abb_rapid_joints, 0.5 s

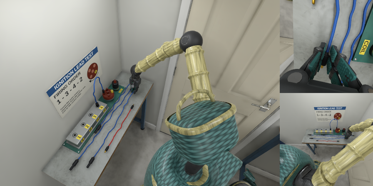R joints 129 25 14 99 -44 -37 -84, 780 -302 51, 5 3 -100, 94 34 6, 14. Torso joints 671. Base. Camera 31 272 1129, 49 -42 -76, -62 -78 3
MoveAbsJ [129.1,25.0,14.3,98.8,-43.7,-36.5,-83.9], vmax, fine, tool0;
g_MoveTo 13.8;
Set_torso [670.8];
Set_base [0.0,0.0,0.0];

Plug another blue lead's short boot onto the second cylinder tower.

MoveAbsJ [136.5,26.7,10.8,108.2,-38.8,-11.9,-66.2], vmax, fine, tool0;
g_MoveTo 0.4;
